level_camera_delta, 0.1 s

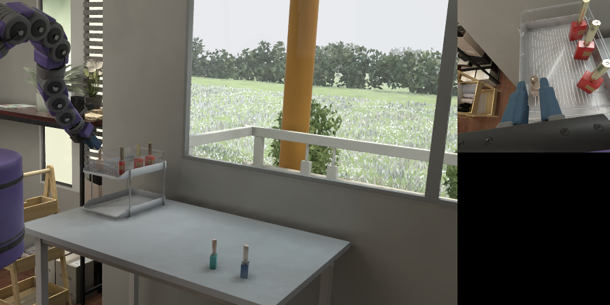R -493 356 1929, 35 65 68, 89 -1 -46, 21. Base. Camera 617, 1 18 98, 100 -5 0

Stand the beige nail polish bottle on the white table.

R509514516500500500500 B500500500
